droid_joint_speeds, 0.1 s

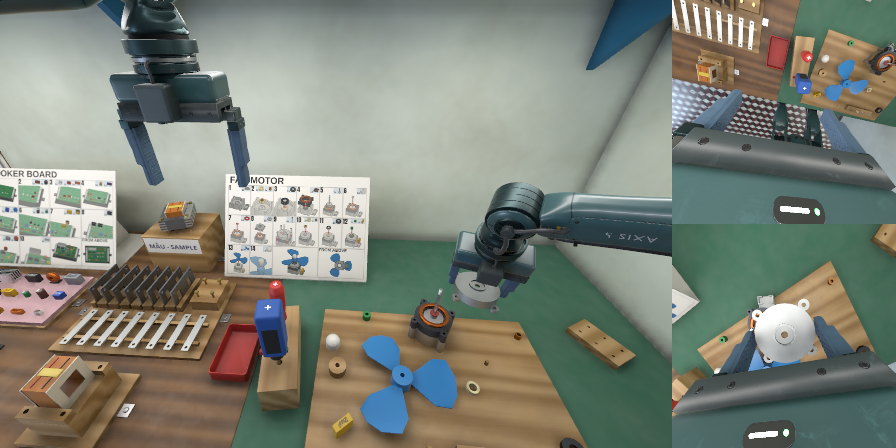R joints 105 47 -113 104 -103 72 80, 524 -247 201, 31 -13 -94, -36 -93 1, 79. L joints 137 36 -116 86 126 -97 44, 459 205 440, 0 0 -100, 0 -100 0, 110. Torso joints 439. Base. Camera 118 4 588, 84 4 -54, 5 -100 0

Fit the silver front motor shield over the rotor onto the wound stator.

[-0.07, -0.65, 0.13, -0.11, 0.04, 0.35, 0.89, 0.36, 0.00, -0.01, 0.00, 0.00, 0.00, 0.00, 0.01, 0.00, 0.000, 0.000, 0.000, 0.00]
